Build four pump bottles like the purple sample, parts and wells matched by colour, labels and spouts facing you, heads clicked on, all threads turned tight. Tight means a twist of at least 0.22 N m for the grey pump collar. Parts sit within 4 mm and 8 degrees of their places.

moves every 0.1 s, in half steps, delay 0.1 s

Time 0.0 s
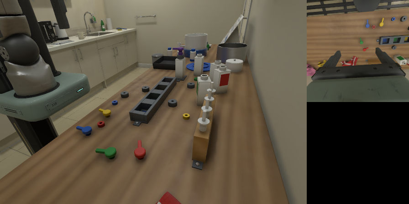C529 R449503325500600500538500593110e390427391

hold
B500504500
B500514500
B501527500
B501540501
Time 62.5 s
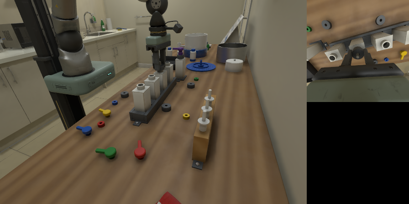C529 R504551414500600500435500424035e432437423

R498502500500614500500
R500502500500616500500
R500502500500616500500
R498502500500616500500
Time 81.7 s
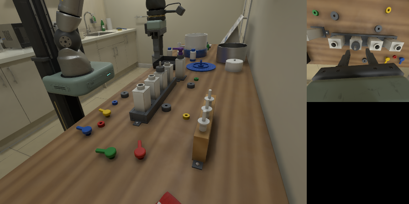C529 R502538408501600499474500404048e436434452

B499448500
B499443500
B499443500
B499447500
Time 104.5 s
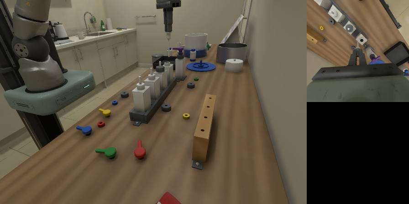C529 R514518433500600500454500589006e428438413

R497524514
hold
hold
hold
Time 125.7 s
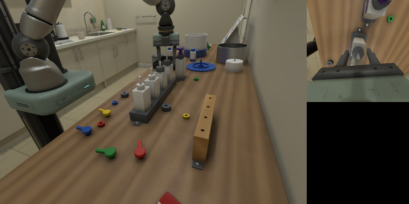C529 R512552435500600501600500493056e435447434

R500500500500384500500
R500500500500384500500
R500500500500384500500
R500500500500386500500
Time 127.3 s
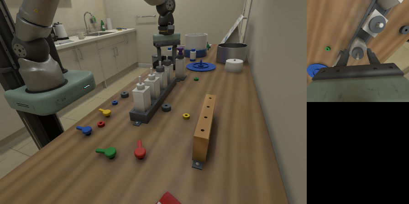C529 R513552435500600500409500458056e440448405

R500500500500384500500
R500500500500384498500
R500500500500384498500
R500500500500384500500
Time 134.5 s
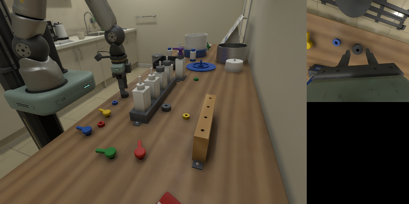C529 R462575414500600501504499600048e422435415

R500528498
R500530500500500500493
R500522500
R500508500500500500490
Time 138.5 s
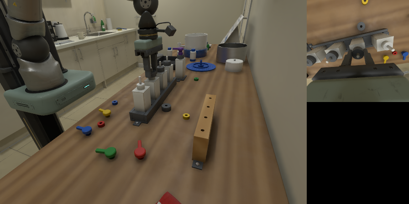C529 R495550393500600500469500405035e422438393

R500504500500434500500e496510460
hold
R500502502500496500500
hold
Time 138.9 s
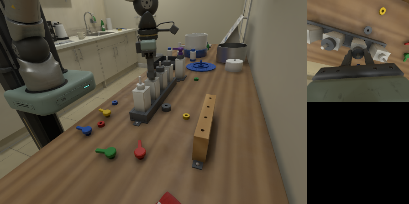C529 R495551393500600500497500400035e422439388

hold
R500502500502548500500e499502490
R500502500502598500500
R500502500502614500500
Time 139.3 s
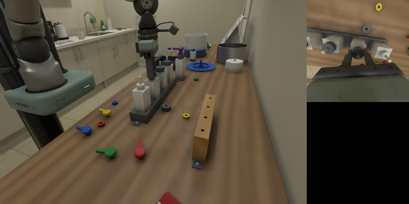C529 R495551393501600500473500404035e422439387

R500504502500616500500
R500504500500616500500
R500502500502616500500
R500502500500616500500
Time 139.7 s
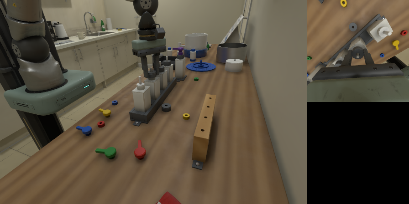C529 R495551393501600500409500459035e423438393

R500502500500616500500
R500502500500616500500
R500504500502616500500
R500504500502616500500
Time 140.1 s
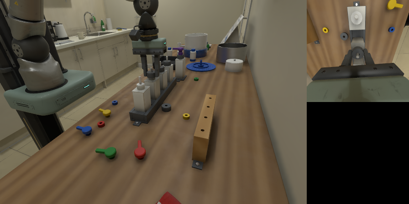C529 R495551393500600500411500545035e423437398

R498502500500616502500
R498502500500614502500
R498502500500616500500
R498502500502616500500
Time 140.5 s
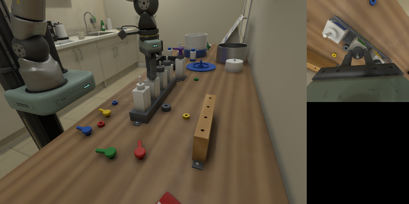C529 R495551393501600500488500599035e424437405

R498504500502616502500
R498504500502616502500
R498504502500614502500
R498504502500614500500
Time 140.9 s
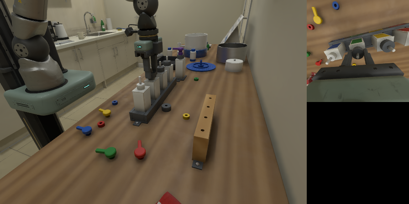C529 R495551393500600500569500572035e425437410

R500504500502616500500
R500504500502616500500
R500504502500614502500
R500504502500616502500
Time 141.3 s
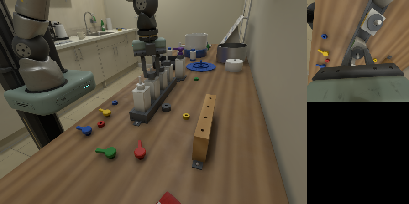C529 R495551393501600500600499493035e426438415

R500504502502616500500
R498504502502614500500
R500502502500614500500e509510539
R500504502500616502500
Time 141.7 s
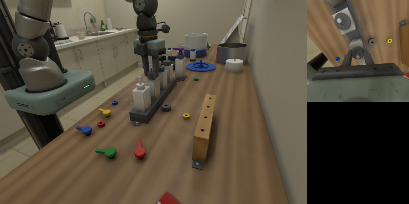C529 R495551393501600500567500426035e427438420

R500504502502616502500e514516545
R500504500502616500500
R500502502500606500500
R500502502500566500500
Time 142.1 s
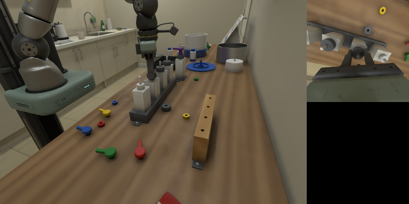C529 R495552393501600500477500403035e430442431

hold
hold
R500502500502500500500
hold
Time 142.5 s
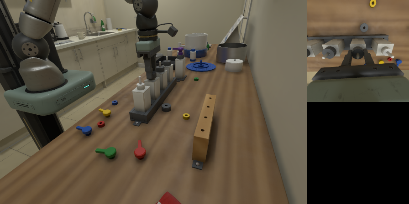C529 R495552393501600500467500406035e430443432

R500502500500500500521
hold
hold
R500500500
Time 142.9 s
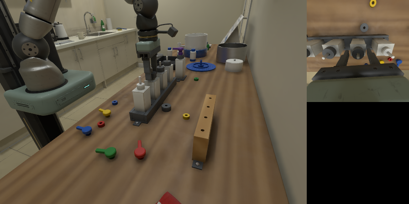C529 R495552393501600500467500406056e430443432

R500500500502492500500
R500498500500450500500
R500498500500406500500
R500498500500388500500
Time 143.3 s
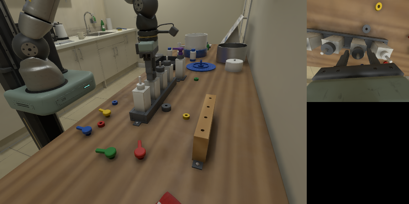C529 R495552394501600500503500400056e429441428

R500500500500386500500
R500498500500384500500
R500500500500384500500
R500500500500384498500
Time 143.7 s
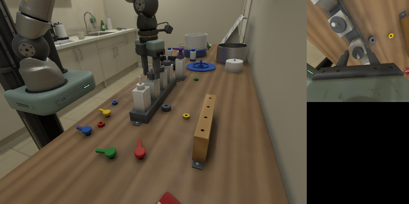C529 R495552393500600501579500439056e428439421

R500500500500384498500
R500500500500384500500
R500500500500384500500
R500500500500384500500
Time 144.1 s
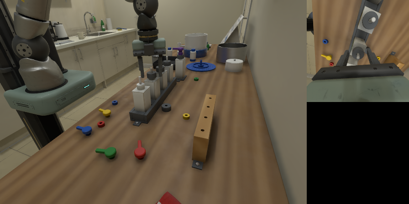C529 R495552394500600501597499522056e426438414

R500500498498384500500
R500500500498384500500
R500500500500384500500
R500500500500386500500
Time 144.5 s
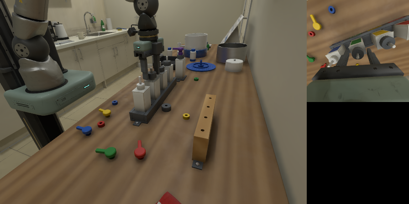C529 R495552393500600500544500590056e425437408

R500500500500384500500
R500500500500384500500
R500500500500386500500
R500500500500386500500
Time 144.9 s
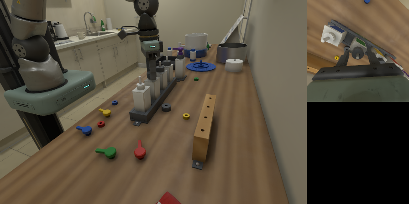C529 R495552393500600500459500591056e424437403

R500500500500384500500
R500500500500384500500
R500500500500384500500e496500482
R500500500500384498500
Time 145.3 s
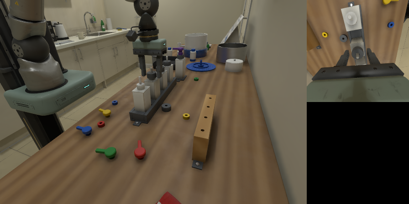C529 R495551393500600500403500526056e424437398

R500500500500384498500
R500500498500384500500
R500502500500384500500
R500502500500384500500
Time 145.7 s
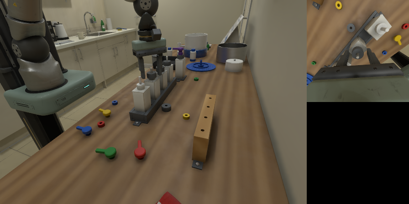C529 R495552393500600500419501442056e423438392

R500500500500386500500
R500498500500386498500
R500500500500392498474e494510460
R500500500500432500500
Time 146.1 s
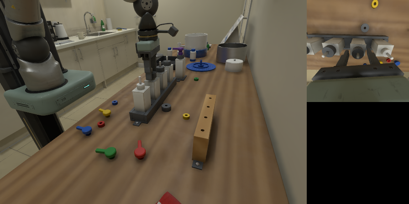C529 R495551393501600500482500402056e422439387

hold
R500500502500498500500
R500500500500508500500e499502492
R500500500500550500493e499502494
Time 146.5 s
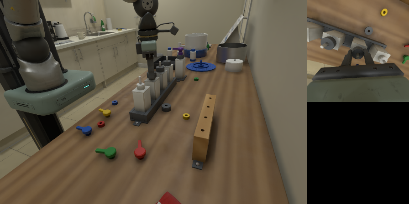C529 R495551393501600500501500400035e422440383

R500500500500594500504
R500500502500612500500
R500500500500616500500
R500500500500616500500
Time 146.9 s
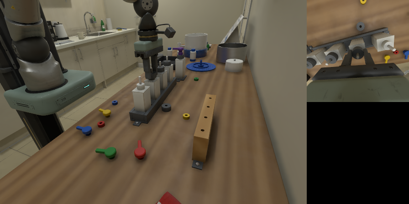C529 R495552393501600500437500422035e422439386

R500500500500616500500
R500500500500614500500
R500500500502616500500
R500500500502616500500
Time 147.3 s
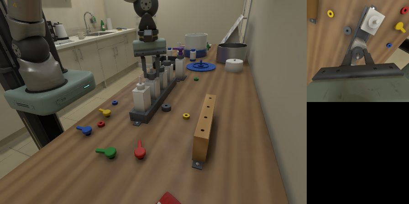C529 R495552393500600500400500499035e423438393

R500500500500616500500
R500500500500616500500
R500500500500616500500
R500500500502616500500
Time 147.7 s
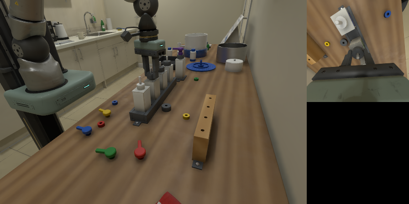C529 R495552393500600500445500584035e424437400

R500500500502616500500
R500500500500616502500
R500500502500616502500
R500502502500616500500
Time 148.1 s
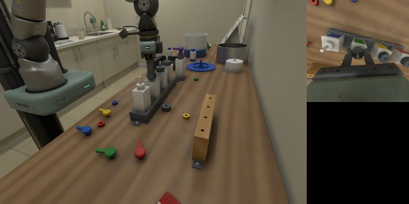C529 R495552393500600500530500595035e425437405

R498500500502616500500
R500500500502616500500
R500500500502616500500
R500500502500616500500
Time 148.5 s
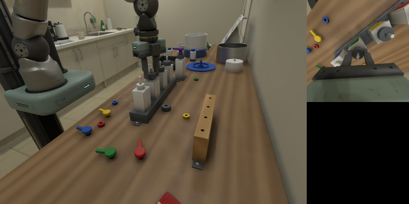C529 R495552393500600501593500537035e426437410

R500500502500616500500
R500500500500616500500
R500502500502616500500
R500502500502616500500
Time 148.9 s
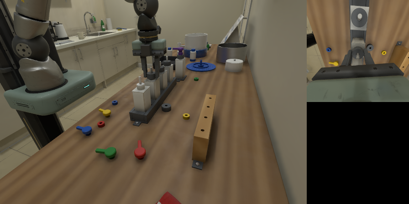C529 R495552393500600500592500462035e427438415

R500500500500616500500
R500500500500616500500e508508541
R500500500500616500500
R500500502500614500500
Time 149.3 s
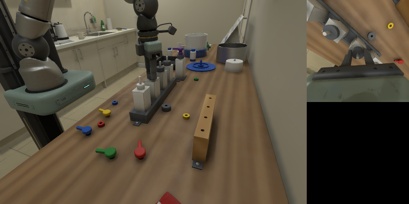C529 R495552393501600501528500404035e428439422

R500500500500608500500e510514541
R500502500500566500500
R500500500500522500500
R500500500
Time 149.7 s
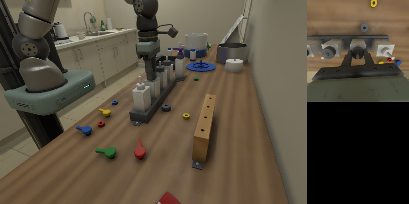C529 R495552393501600500467500406035e430442430

hold
R500500500500500500521
hold
hold
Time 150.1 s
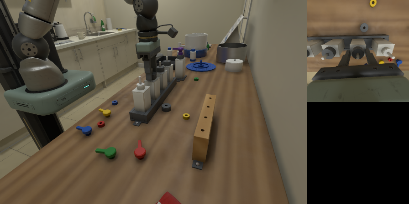C529 R495552393501600500467500406056e430442430

hold
R500500500500492500500
R500500500500450500500
R500500500500406500500
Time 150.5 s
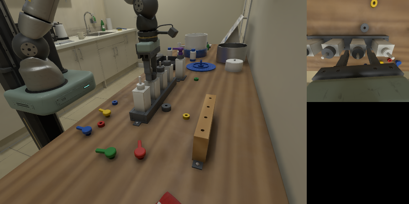C529 R495552393501600500483500402056e430441428

R500500498500388500500
R500500500500386500500
R500500500500384500500
R500498500500384500500
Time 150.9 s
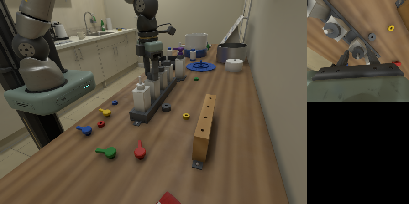C529 R495552393500600501564500423056e428439420

R500500500500384500500
R500500500500384500500
R500500500500386500500
R500500500500384498500
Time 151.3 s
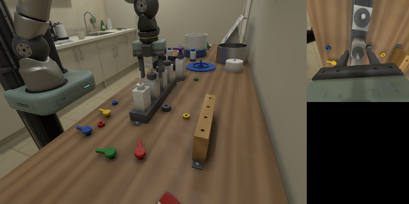C529 R495552393500600500599500490056e427438415

R500500500500384500500
R500500500500386500500
R500500500500386500500
R500500500500384500500
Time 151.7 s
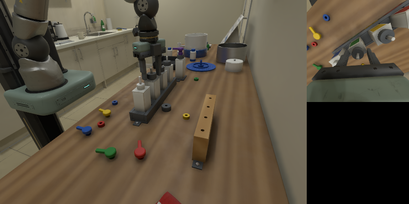C529 R495552393500600501563500577056e426437408

R500500500500384500500
R500500500500384500500
R500500500500384500500
R500500500500384498500
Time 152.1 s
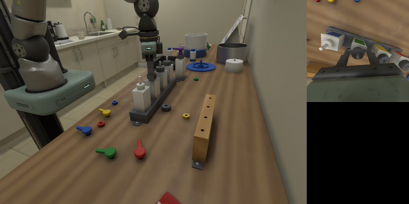C529 R495552393500600500480500598056e425437402

R500500500500386498500
R500500500500384500500
R500500500498384500500
R500500500500384500500
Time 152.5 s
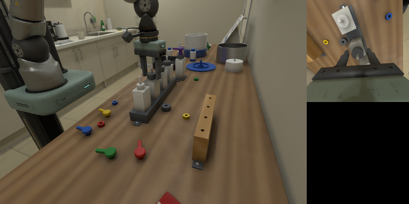C529 R495552393500600500412500547056e424438397

R500500500500384500500e496502480
R500502498500384500500
R500500500500384500500
R500500500500384498500
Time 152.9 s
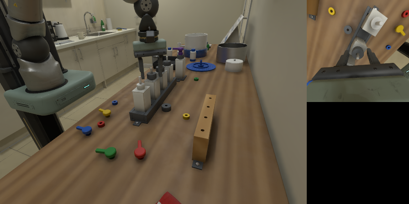C529 R495552393500600500404500471056e423438393

R500500500500386498500
R500500500500384500500
R500500500500384500500
R500500500500394500473e496512456
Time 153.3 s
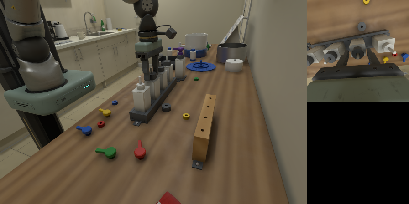C529 R495552393500600500462501408056e423440386

R500500500500434500500
R502500498500476500500
R500500502
R500500500500510498500
